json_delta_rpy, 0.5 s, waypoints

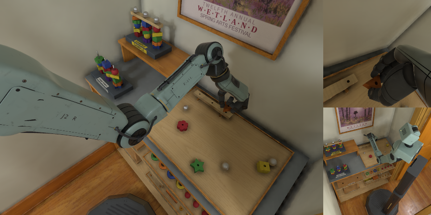R 596 -351 129, 0 -1 -100, 5 -100 1, 23, tips 20 35 148, 32 78 150, 8 77 150, -14 51 68. Base. Camera 55 -283 678, 59 25 -76, 39 -92 0

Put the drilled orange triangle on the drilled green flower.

{"arm": {"position": {"x": 15.8, "y": 115.5, "z": 50.0}, "rotation": {"roll": 0.4, "pitch": 0.2, "yaw": 15.0}, "grip": 0.07, "thumb": {"thumb_x": 2.0, "thumb_y": 22.6, "thumb_z": -7.2}, "index": {"index_x": -2.6, "index_y": -12.0, "index_z": -3.9}, "middle": {"middle_x": 0.0, "middle_y": -11.2, "middle_z": -4.7}, "ring": {"ring_x": -0.8, "ring_y": 0.7, "ring_z": -0.5}}, "base": {"forward": 0.2, "left": 0.0, "turn_left": 0.0}}
